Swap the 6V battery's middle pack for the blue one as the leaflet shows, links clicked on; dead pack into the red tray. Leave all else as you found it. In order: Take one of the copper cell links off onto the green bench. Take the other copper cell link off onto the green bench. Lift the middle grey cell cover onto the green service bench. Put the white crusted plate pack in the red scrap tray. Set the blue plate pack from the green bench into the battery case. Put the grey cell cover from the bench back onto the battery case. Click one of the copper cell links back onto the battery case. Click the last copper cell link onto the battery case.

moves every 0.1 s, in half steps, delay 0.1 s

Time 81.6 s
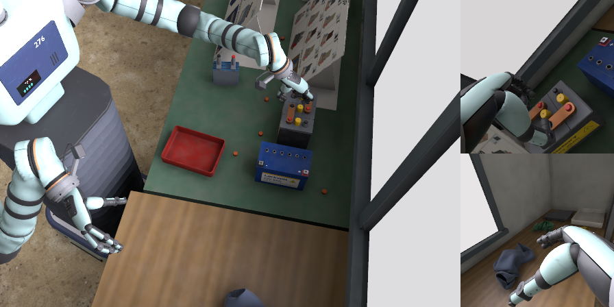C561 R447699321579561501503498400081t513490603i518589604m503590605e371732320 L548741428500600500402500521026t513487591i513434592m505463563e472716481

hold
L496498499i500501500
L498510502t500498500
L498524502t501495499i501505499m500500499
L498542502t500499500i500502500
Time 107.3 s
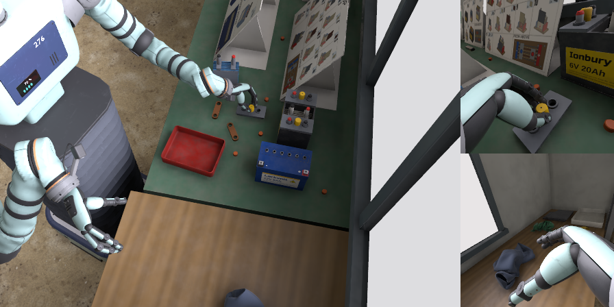C561 R447699321579561501503498400081t513490603i518589604m503590605e372732320 L520779451544584467440500420013t513475604i520450605m505448605e430751494

Lt500501500i500499500
Lt500501500i500498500m500498500
Lt500502500i500498500m500497500
Lt500505500i500493500m500493500
Lt500509500i500489500m500489500
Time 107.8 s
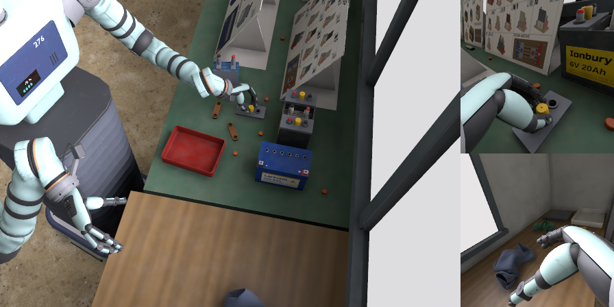C561 R447699321579561501503498400081t513490603i518589604m503590605e372732320 L520779451544584467440500420021t513478604i520446605m505444605e430751494

Lt500507500m500489500
Lm500492500
Lm500498500
Lm500502500
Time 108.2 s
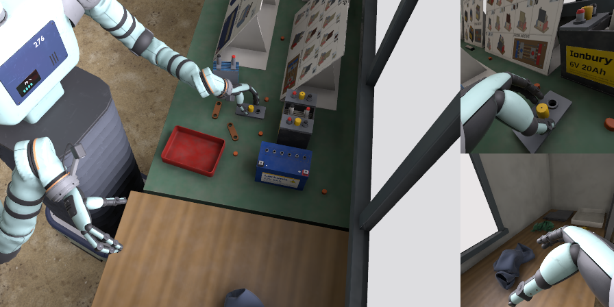C561 R447699321579561501503498400081t513490603i518589604m503590605e372732320 L520779451544584467440500420037t513485604i520437605m505435605e430751494

hold
hold
L500482500
L500466500t500503500i500497500m500497500
L500448500500508500500t500509500i500491500m500491500
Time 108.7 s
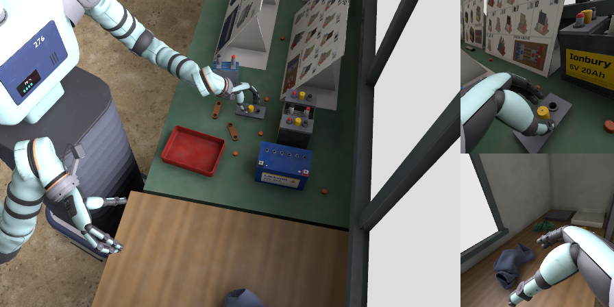C561 R447699321579561501503498400081t513490603i518589604m503590605e372732320 L520776451544584467440500420037t513485604i520436605m505436605e430751493

L504430499498518500500t500514500i500486500m500486500e519486521
L515418496498534500500t500513500i500487500m500488500e536472540
L528412492498548500500e551458550
L543418484496556499500i500497500m500497500e563444552
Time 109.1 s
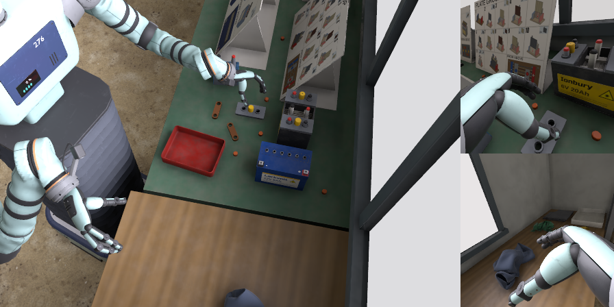C561 R447699321579561502503498400081t513490603i518589604m503590605e372732320 L524759449534584457422500437066t513500605i520421605m505422605e437746501

L554428480496560501500
L561438475496562501500
L567448470494562501500
L574458469494560501500
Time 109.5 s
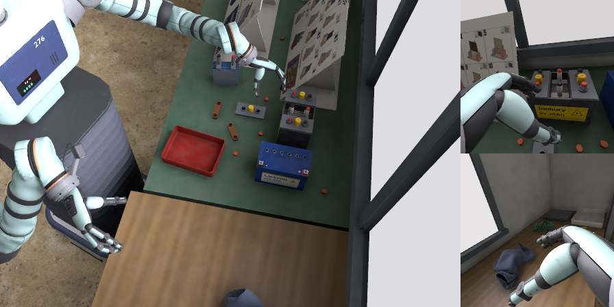C561 R447699321579561501503498400081t513490603i518589604m503590605e372732320 L536747443509583444402497479068t513501604i520420605m505421605e453731507

L578468467494556499500
L576480469496546499500
L567490472496536499500
L546502477498524500500
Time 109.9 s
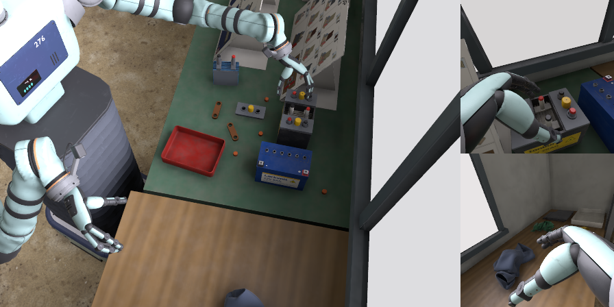C561 R447699321579561501503498400081t513490603i518589604m503590605e372732320 L552743436487581442401496516068t513501604i520420605m505421605e468718495

L526510486500512498500
L509508493500506498500
hold
hold
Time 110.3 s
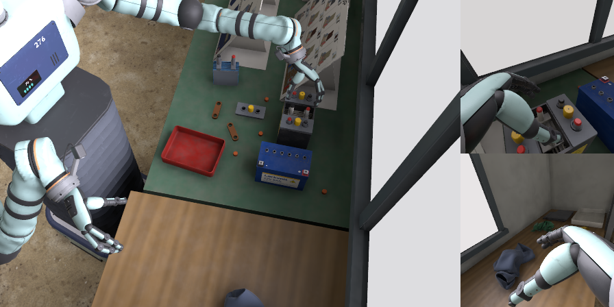C561 R447699321579561501503498400081t513490603i518589604m503590605e371732320 L556745433484581443403497523068t513501604i520420605m505421605e471716489

L498496502500498500500
hold
hold
L496512497
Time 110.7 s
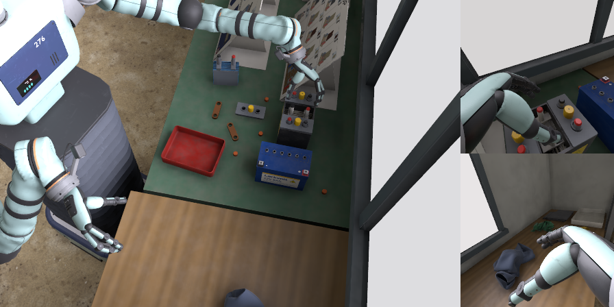C561 R447699321579561501503498400081t513490603i518589604m503590605e372732320 L556745434484581443402496522068t513501604i520420605m505421605e471716489

L496528497500498500500
L496536499
L496540501
L496534501
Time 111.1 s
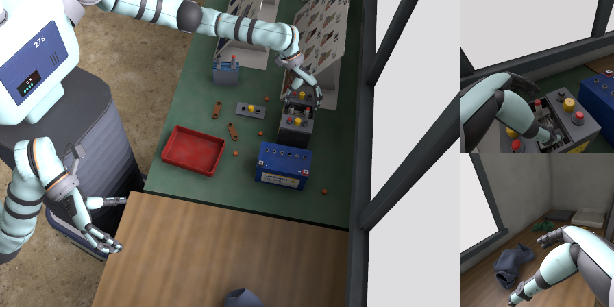C561 R447699321579561501503498400081t513490603i518589604m503590605e372732320 L556753434485580443402496521068t513501604i520420605m505421605e470718487

L496524499
L496510499
L496504499
Lm499498501
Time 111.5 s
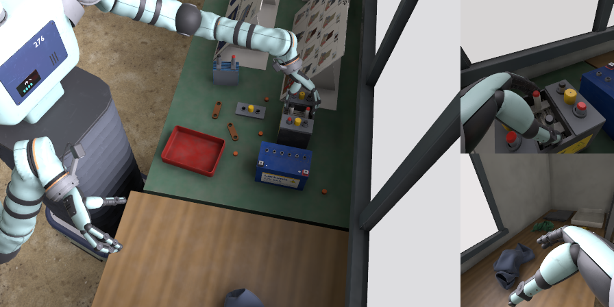C561 R446699321579561501503498400081t513490603i518589604m503590605e372732320 L555756433485580443402497521068t513501604i520420605m506422605e469719486

Lt500497500i500503500m499503500
Lt500492500i500508500m499508500
Lt500488500i500512500m499512500
Lt500488500i500512500m500512500
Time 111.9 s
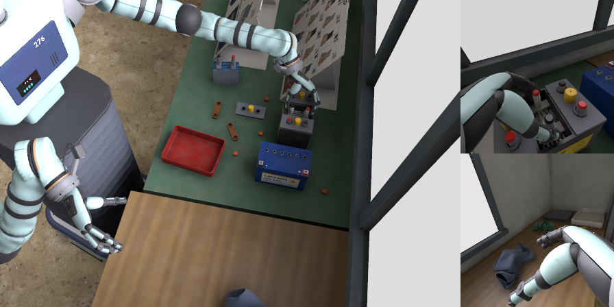C561 R447699321579561501503498400081t513490603i518589604m503590605e372732320 L556757433485581443402496521056t513496605i520428605m505428605e469719486

Lt500501500i500511500m500499500
Lt500489500i499502500m500505499
Lt501477498i499506500m500510498
Lt502467495i498510499m500515497
Lt502469495
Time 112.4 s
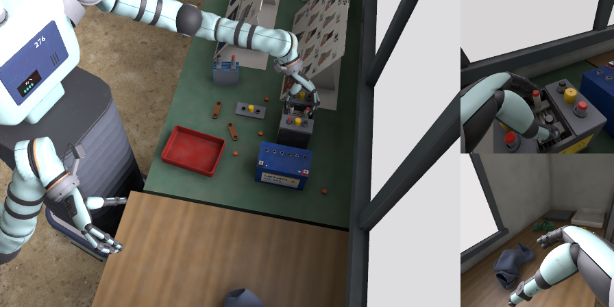C561 R447699321579561501503498400081t513490603i518589604m503590605e371732320 L556757433485581443402496521052t513494605i520431606m505428605e469719486

Lt502469494i499513498m500517496
Lt502470494
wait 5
L498492502
hold
hold
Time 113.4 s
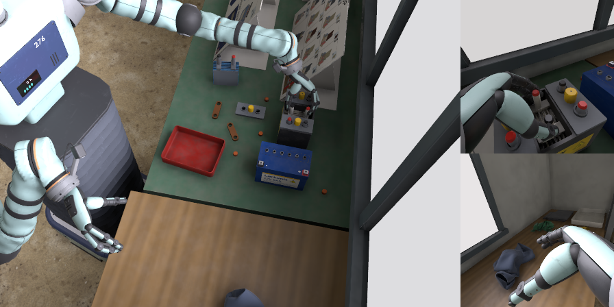C561 R447699321579561501503498400081t513490603i518589604m503590605e372732320 L556757434485581443402496521051t513494605i521432605m505429605e469719486

L496484499
L496474499
L496462499
L496454501
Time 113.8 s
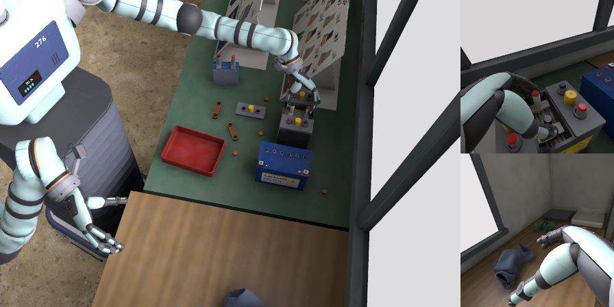C561 R447699321579561501503498400081t513490603i518589604m503590605e372731320 L556754434485581443402496521051t512494605i521432605m504429605e469719487

L496438501
L496428501
L496422501
L496420499
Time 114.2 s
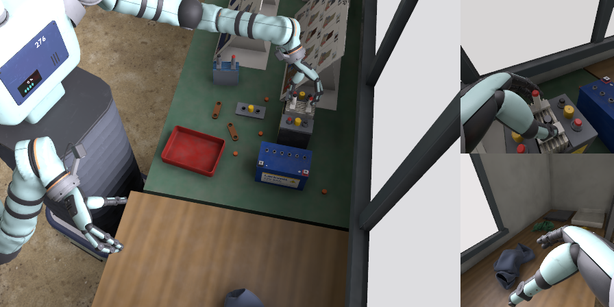C561 R447699321579561501503498400081t513490603i518589604m503590605e371731320 L556741434485581443402496521051t512494604i521432605m504429605e471715490

L496422499
L496428499
L496436499
L496446501
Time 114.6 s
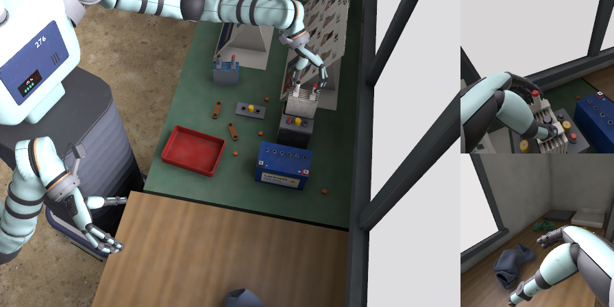C561 R447699321579561501503498400081t513490603i518589604m503590605e371731320 L556727434485581443402496521050t511493604i521432605m504429605e473709492

L492458499
L488468498
L480474497t505470494i497512498m501516497
L469482493
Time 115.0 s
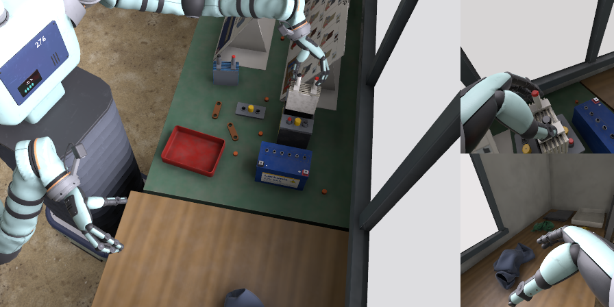C561 R447699321579561501503498400081t513490603i518589604m503590605e371731320 L554721433485581443402496521050t511493604i521432605m504429605e474707493

L457486489498502500500
L448488486498504500500
L436492482500504500500
L428494481500504500500
